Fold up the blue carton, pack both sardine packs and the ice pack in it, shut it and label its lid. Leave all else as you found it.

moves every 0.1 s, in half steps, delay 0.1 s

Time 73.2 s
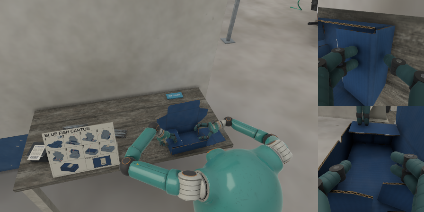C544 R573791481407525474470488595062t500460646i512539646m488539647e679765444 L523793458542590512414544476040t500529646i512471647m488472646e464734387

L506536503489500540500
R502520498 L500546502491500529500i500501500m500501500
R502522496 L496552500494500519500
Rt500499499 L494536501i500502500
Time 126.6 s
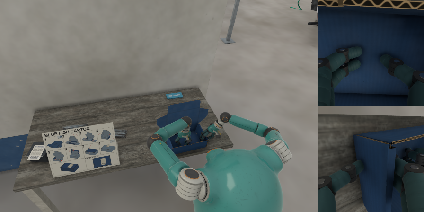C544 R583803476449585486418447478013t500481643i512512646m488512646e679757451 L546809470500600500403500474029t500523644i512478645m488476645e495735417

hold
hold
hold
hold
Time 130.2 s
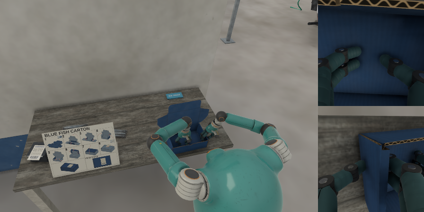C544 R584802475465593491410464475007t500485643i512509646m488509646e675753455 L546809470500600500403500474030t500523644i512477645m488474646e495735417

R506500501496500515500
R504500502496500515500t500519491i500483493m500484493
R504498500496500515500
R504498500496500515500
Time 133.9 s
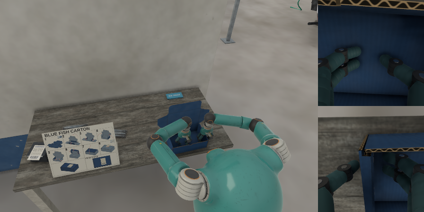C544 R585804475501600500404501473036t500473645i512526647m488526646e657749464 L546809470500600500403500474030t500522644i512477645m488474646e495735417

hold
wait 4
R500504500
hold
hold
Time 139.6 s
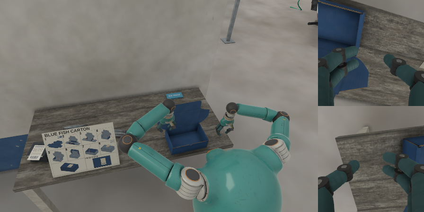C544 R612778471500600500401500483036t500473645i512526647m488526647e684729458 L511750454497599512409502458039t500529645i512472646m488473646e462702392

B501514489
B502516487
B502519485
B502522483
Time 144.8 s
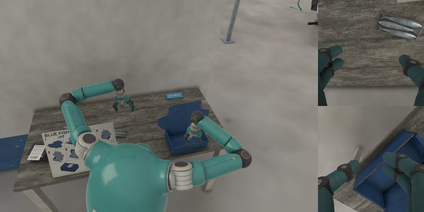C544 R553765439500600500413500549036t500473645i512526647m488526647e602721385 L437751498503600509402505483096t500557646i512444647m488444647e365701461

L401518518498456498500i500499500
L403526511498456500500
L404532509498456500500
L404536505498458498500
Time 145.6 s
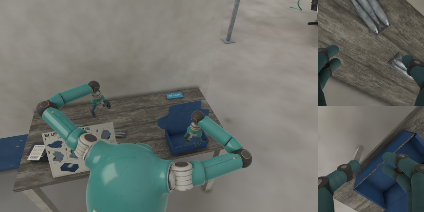C544 R553765439500600500413500549036t500473645i512526647m488526647e602721385 L394763503500600506434504425099t500559646i512442647m488442647e347697440

L404534507498458498500
L402534505498456498500
L402536505498456500500
L406534505498458500500
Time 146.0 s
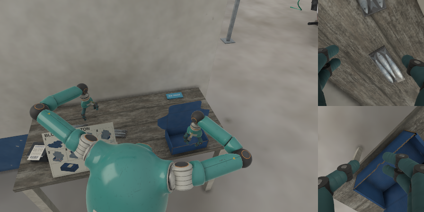C544 R553765439500600500413500549036t500473645i512526647m488526647e602721385 L371771504499600503466503406099t500559646i512442647m488442647e343696434

L404534505498458498500
L404534505498456498500
L406536505498458498500
L412544506498460498500
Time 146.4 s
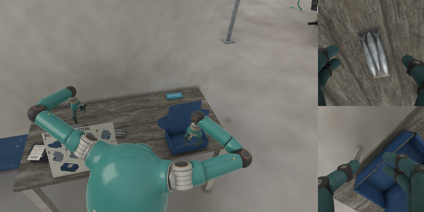C544 R553765439500600500413500549036t500473645i512526647m488526647e602721385 L352778505500600501494501400099t500559646i512442647m488442647e342697434

L422556505498464500500e504524518
L450576504500478500500e509528523
L480582502500492500500e509534525
R500502500 L496560498e504530514
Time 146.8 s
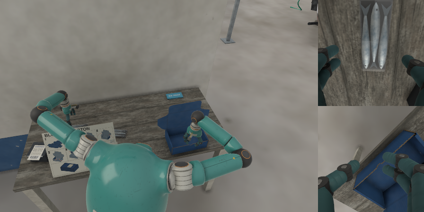C544 R553766439500600500413500549036t500473645i512526647m488526647e602721385 L339795506501600499516499401099t500559646i512442647m488442647e344704439

L498516500502500502500e498510500
Le500500500
hold
L500498502
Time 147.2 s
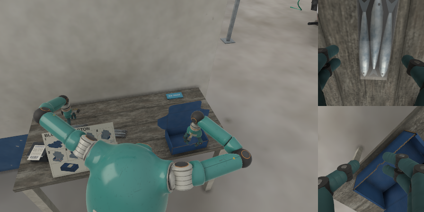C544 R553765439500600500413500549036t500473645i512526647m488526647e602721385 L338797506500600500516500401099t500559646i512442647m488442647e344705439

hold
hold
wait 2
R500498498 L502498498
hold
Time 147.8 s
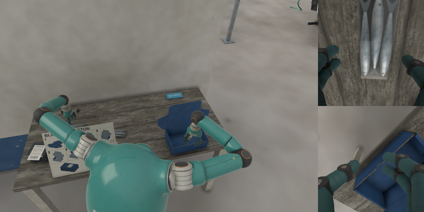C544 R553765439500600500413500549036t500473645i512526647m488526647e602721385 L338797506500600500516500401099t500559646i512442647m488442647e344705439

hold
hold
L498514496500498500500
L495526491
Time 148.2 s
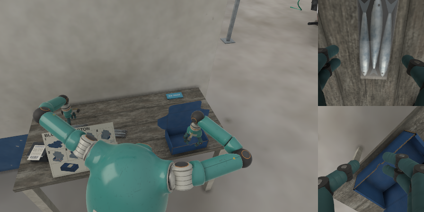C544 R553765439500600500413500549036t500473645i512526647m488526647e602721385 L338799505500600500516500401099t500559646i512442647m488442647e344705438

L494532487500498500500
L497532488500498500500
L499532492
L500530498
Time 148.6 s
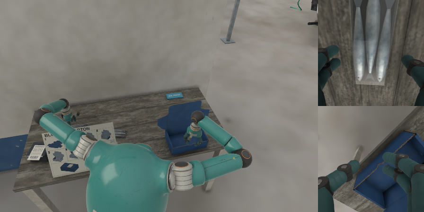C544 R553765439500600500413500549036t500473645i512526647m488526647e602721385 L338805503500600500517500402099t500559646i512442647m488442647e344708439

L500530500
L500528500
L500518500
hold
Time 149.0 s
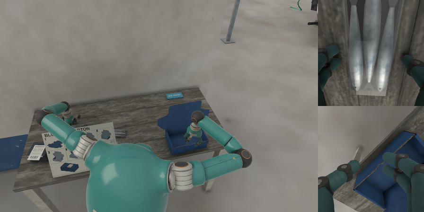C544 R553765439500600500413500549036t500473645i512526647m488526647e602721385 L337810503500600500517500402099t500559646i512442647m488442647e344711440

L500500500
hold
Lt500495500i500504500m500504500
Lt500494500
Li500504500m500504500
Li500505500m500505500
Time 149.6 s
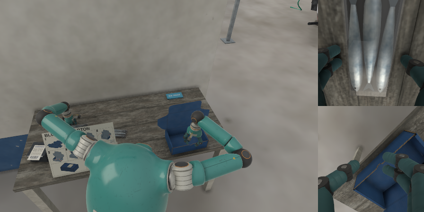C544 R553765439500600500413500549036t500473645i512526647m488526647e602721385 L338810503500600500517500402089t500554645i512448647m488448647e344711440

hold
Lt500498500i500505500m500505500
Lt500497500i500505500m500505500
Lt500497500i500505500m500505500
Lt500496500i500505500m500505500
Lt500496500i500505500m500505500
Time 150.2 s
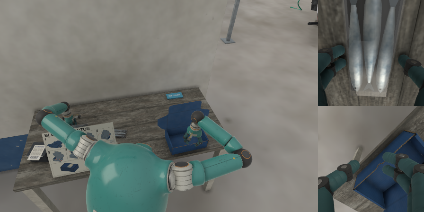C544 R553765439500600500413500549036t500473645i512526647m488526647e602721385 L338810503500600500517500402082t500552645i512453647m488453647e344711440

Lt500496500i500505500m500505500
Lt500496500i500505500m500505500
Lt500496500i500505500m500505500
Lt500496500i500505500m500505500
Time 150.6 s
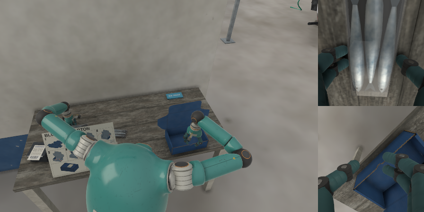C544 R553765439500600500413500549036t500473645i512526647m488526647e602721385 L337810503500600500517500402073t500548645i512458647m488458647e344711440

Lt500499500i500501500m500501500
Lt500495500i500503499m500503499
Lt500490500i500506499m500506499
Lt500488499i500508499m500508499
L500498500
L500488500t500487499i500510499m500510499
R494500503500498500500 L500472500
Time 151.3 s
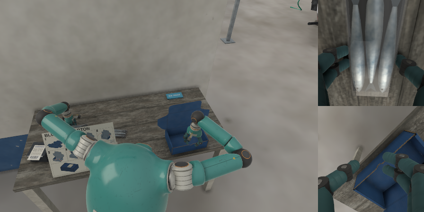C544 R553765439500600500413500549036t500473645i512526647m488526647e602721385 L338809503500600500517500402069t500546645i512459646m488459646e344710440

R462500517500492500500e484496538 L500440500
R427500529500486500500e470494572 L502412500
R412498537500482500500e458498588 L506400499502500500500
R415502532500482500500e457490580 L518406496504502500500
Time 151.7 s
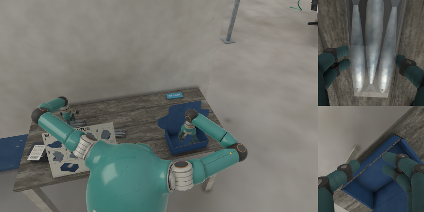C544 R540765444500600500409500541036t500473645i512526647m488526647e596721398 L338793503500600501517501401069t500546645i512459646m488460646e342701435

R448498520502488500500e471484548 L539408491508504503500
Re491492513 L559418485513508505500
R500502498 L568424482515508504500
L571426484516508502500
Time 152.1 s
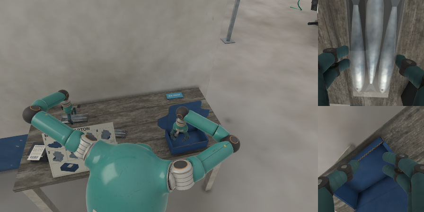C544 R533765447500600500407500536036t500473645i512526647m488526647e592719404 L349774501497599510512510401069t500546645i512459646m488460646e341690425

L571430484516508502500
L571430484517510504500
L571430484517510504500
L571430484515508504500
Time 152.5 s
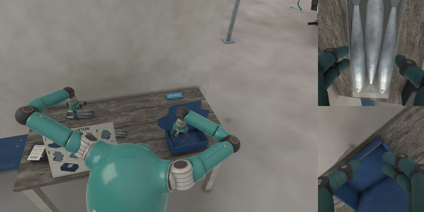C544 R533765447500600500407500536036t500473645i512526647m488526647e592719404 L364759497495597523505523403069t500546645i512459646m488460646e340682416

L571430484515508504500
L571430484516510502500
L571428484516510502500
L571430484515508504500e498504500
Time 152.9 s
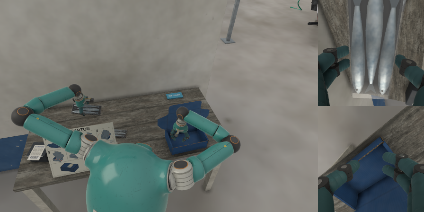C544 R533765447500600500407500536036t500473645i512526647m488526647e592719404 L381741494493593537497537407069t500546645i512459646m488460646e341679412

L571430484517508504500e497510510
L571432484517508504500
L571428484517510504500
L567438484512508503500
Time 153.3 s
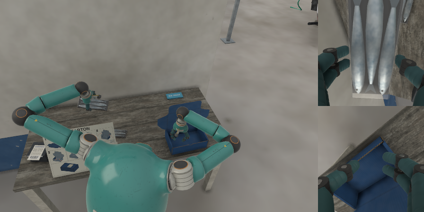C544 R533765447500600500407500536036t500473645i512526647m488526647e592719404 L395728491493588547490547412069t500546645i512459646m488460646e341682416

L541460491508504501500
L514486498
hold
hold
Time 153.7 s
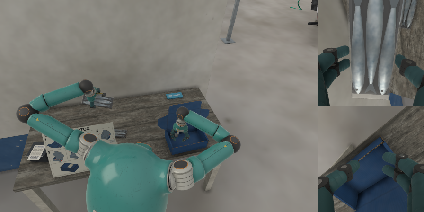C544 R533765447500600500407500536036t500473645i512526647m488526647e592719404 L400723490493586551488550414069t500546645i512459646m488460646e341683420

hold
hold
B500500506
B500501517
B499503530
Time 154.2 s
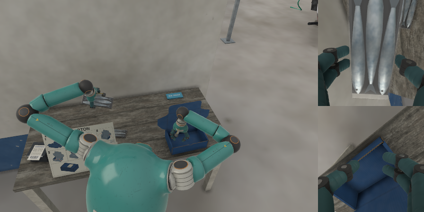C544 R532765448500600500406500535036t500473645i512526647m488526647e591719407 L398723489492586550489550414069t500546645i512459646m488460646e340683418

B499504541
B499504552
B499505560
B498506567
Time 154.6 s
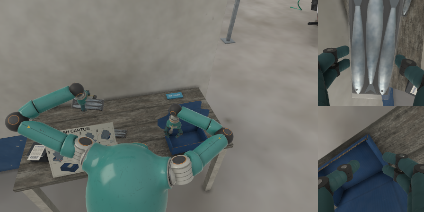C544 R519765456500600500403500522036t500473645i512526647m488526647e582719425 L381723479486586549501550413069t500546645i512459646m488460646e332683398

B498506572
B498506576
B498507576
B498507576
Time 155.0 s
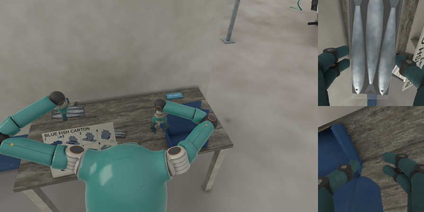C544 R492765466500600500400500497036t500473645i512526647m488526647e564719450 L353723454474586544523550416069t500546645i512459646m488460646e326683367

B498506573
B498505568
R502500500500500500500 B499505561
B499504553
